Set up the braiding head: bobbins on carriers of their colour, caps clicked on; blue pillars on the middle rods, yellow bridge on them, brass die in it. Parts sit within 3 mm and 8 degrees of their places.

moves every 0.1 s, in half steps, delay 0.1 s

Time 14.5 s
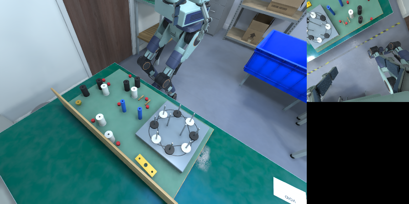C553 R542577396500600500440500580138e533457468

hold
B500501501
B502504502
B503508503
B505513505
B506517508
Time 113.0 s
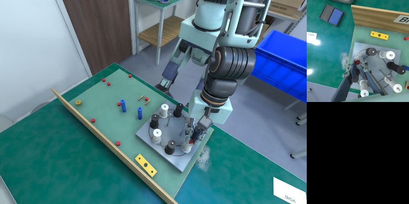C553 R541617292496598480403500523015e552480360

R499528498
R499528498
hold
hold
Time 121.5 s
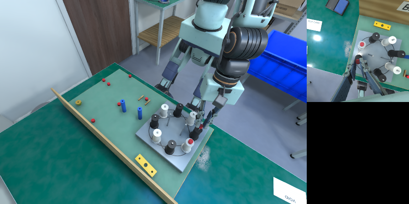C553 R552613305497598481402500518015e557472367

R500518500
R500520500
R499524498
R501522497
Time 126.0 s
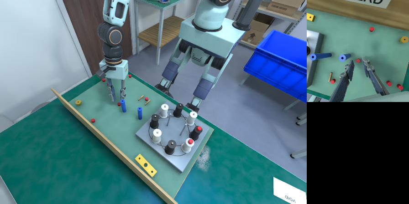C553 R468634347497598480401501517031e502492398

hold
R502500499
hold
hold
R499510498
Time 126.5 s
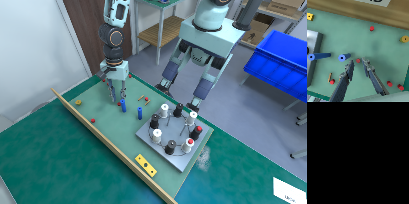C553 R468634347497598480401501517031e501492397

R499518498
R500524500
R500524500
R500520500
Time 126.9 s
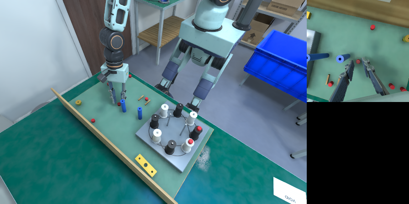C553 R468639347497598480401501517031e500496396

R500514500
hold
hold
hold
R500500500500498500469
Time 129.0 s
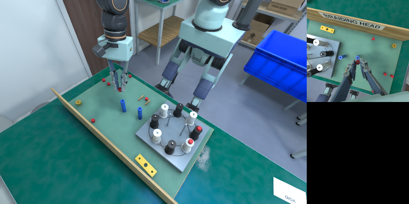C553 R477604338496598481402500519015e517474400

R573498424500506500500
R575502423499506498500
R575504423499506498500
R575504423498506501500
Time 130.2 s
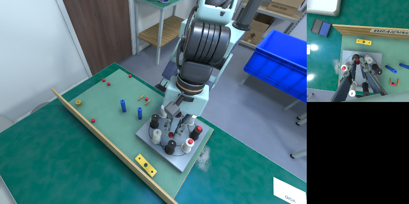C553 R524607291493598482406500534015e545478365

R508528491
R501518497
R500512500
R500506500
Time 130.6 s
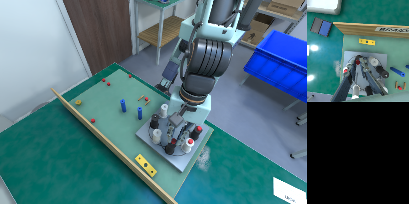C553 R525612290494598481406500534015e545481362

hold
hold
R500506500
R500514500
R498518501502502499500
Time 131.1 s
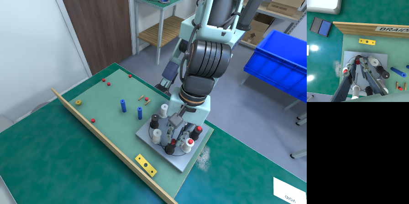C553 R525613290494598481406500534015e545482361

R498518501
R500522500
R499524498
R499522498
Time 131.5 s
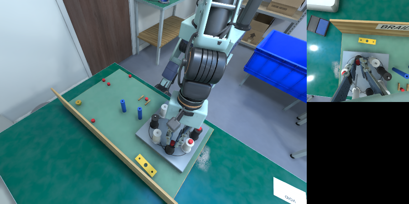C553 R525617290494598482406500534015e544484360

R499528498
hold
hold
R500522500
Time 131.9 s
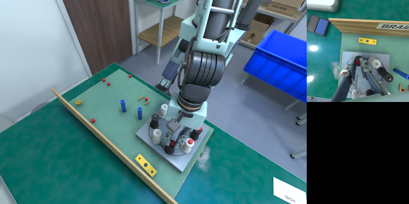C553 R525618289493598482406500534016e544485359

hold
R500520500
R500508500
R501498502
R501496502
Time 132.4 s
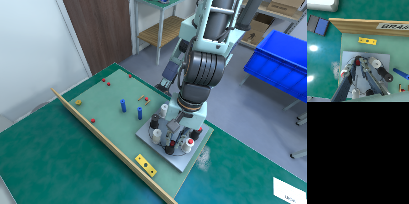C553 R525618289494598482406500534015e544484359

hold
hold
R501496502500500500515
hold
hold
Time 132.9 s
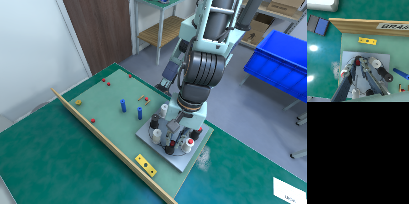C553 R525618290494598482406500534021e544484359

hold
R498492501
R498474501
R485456505499502498500
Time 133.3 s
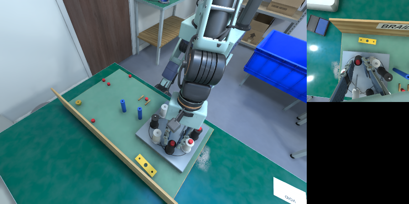C553 R525616290494598482406500534031e544483361

R459444516501508497500
R433460527502514499500
R414492534502518499500
R405518539503520497500
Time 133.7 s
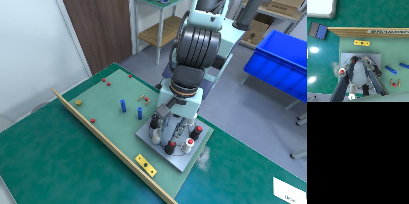C553 R517607293493598483408501540031e542479366

R402526540503520497500
R402528540504520499500e446526508
R404528539504520499500
R402528540502520499500
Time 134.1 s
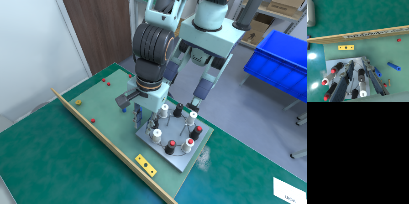C553 R494612302493599487416501554031e528485368

R402526540502520499500
R404526539502520499500
R401526538502520499500
R404526539504520499500
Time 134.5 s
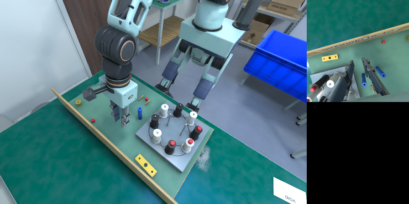C553 R475617310492599489424501565031e520490370

R404526539504520499500
R404528539502520499500
R404528539502520499500
R420534532502518499500
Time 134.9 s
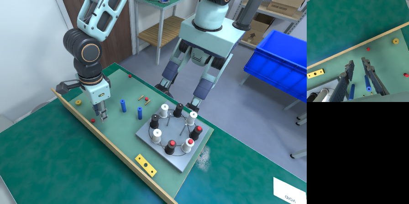C553 R454623318493599492435501576031e510501372

R450546519500512500500
R476548510
R492534503
R499520498501500502500
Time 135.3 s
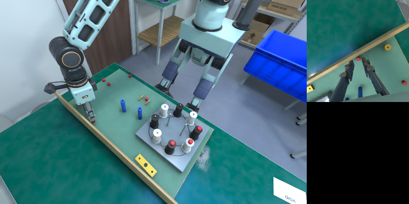C553 R442632323493600494442501581031e503512372

hold
hold
R500498500
hold
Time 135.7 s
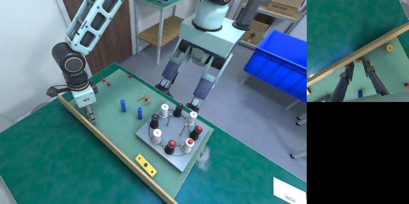C553 R442635323493600494442500582031e503514371

R500504500
R500514500
R500522500
R500524500
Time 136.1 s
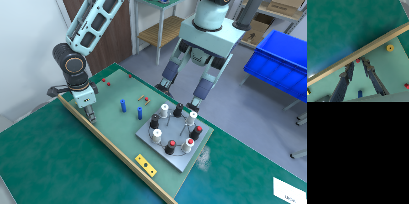C553 R442636323493600494442500581031e503515371

R503522501
R503516501
R500508500
hold
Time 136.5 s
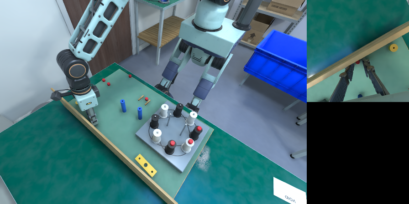C553 R442640323493600494442500581031e502518371

hold
hold
R500500500500500500469
hold
hold
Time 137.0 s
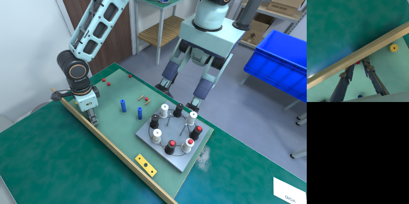C553 R442641323493600494442500581024e502518371

hold
hold
hold
R500492500
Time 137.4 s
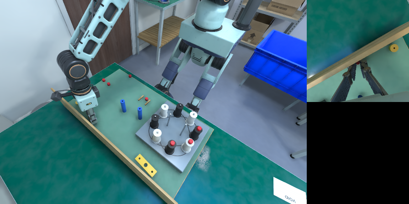C553 R442641323493600494442500581015e502518371

R502474499
R513448500500498500500
R531426498500496500500
R556424498500490500500
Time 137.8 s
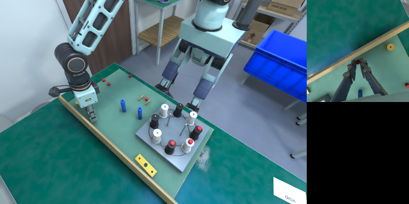C553 R445631323492599494441501581015e505509372

R583440497502484499500
R599458500502480499500
R603468498501478497500
R605472498501478497500
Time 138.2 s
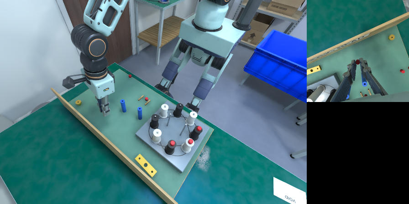C553 R465620323493599493430500572015e515492374

R606472495501480497500
R607472497502480499500
R607472497502480499500
R607472497501480497500
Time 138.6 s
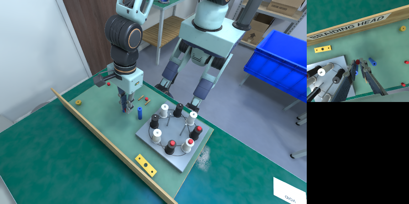C553 R485615322494599492421500561015e524482375

R604472496501480497500
R605472498499478498500
R605472498500480500500
R607472497502480499500
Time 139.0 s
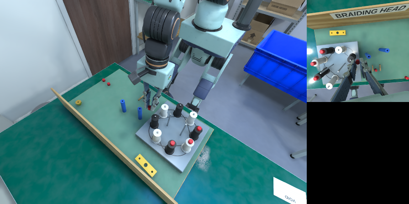C553 R508609322495599491412500548015e536473377

R604472496501480497500
R603474498501480497500
R605472498501480497500
R604482496502478499500
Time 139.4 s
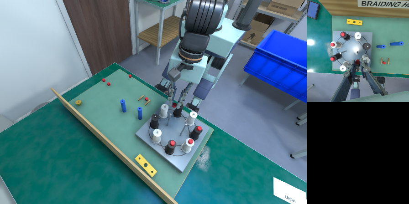C553 R533602321497600491406500533015e550465382

R601500497500478500500
R580524498499484498500
R544546500
R515550499499498498500
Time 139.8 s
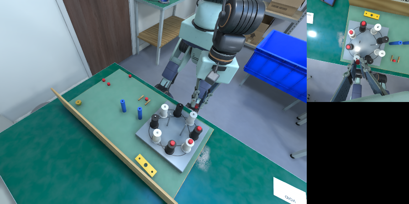C553 R549604321498600491402500522015e556464380

R502536499
R500520500
R500512500
hold
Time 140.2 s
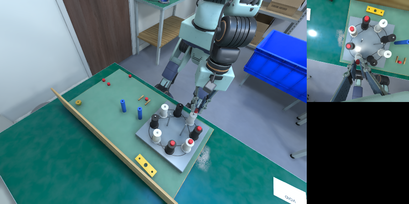C553 R550612321498600491402500522015e555468374

hold
R498500501
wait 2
R500508500
R499514498
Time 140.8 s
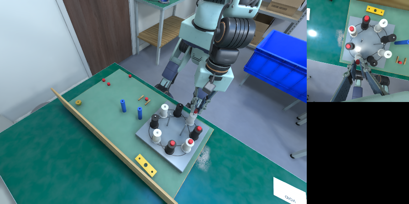C553 R550612321498600490402500522015e555468373

R499518498502500499500
R500518500
R500520500
R500524500
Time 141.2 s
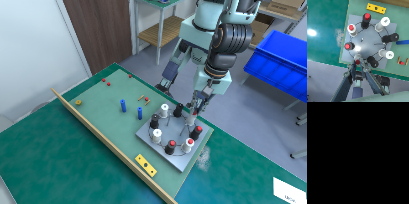C553 R550616321499600491402501522015e554471370

R500522500
R500528500
hold
R500520500
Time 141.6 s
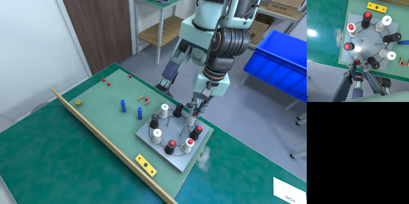C553 R550618320498600491402501522015e554472369

hold
hold
R498508501
R499498503
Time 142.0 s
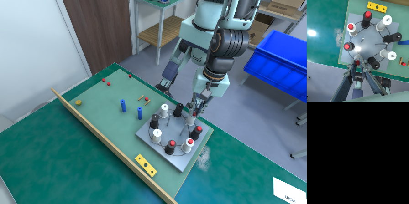C553 R550618320498600491402500522015e554472369

R499496503
hold
hold
R501496502501500502515
hold
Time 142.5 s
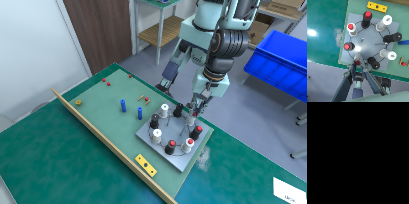C553 R550618320499600491402501522015e554472369

hold
hold
hold
hold
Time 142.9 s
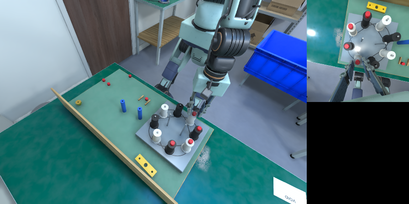C553 R550618321498600491402500522030e555471369

R498492501
R498476501
R491458510
R476442527499498498500
R455452547497494499500
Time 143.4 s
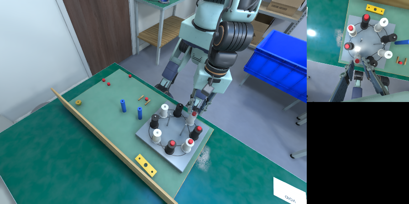C553 R549613321498600491402500522030e555468374

R437482564498492501500
R432508572498492501500
R430518575497492499500
R429520575497490499500
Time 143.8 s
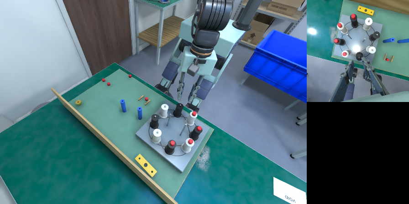C553 R537607334498599489401500517030e549463386

R429520575498490501500
R429520575498492501500
R430520575498492501500
R429520575498492501500
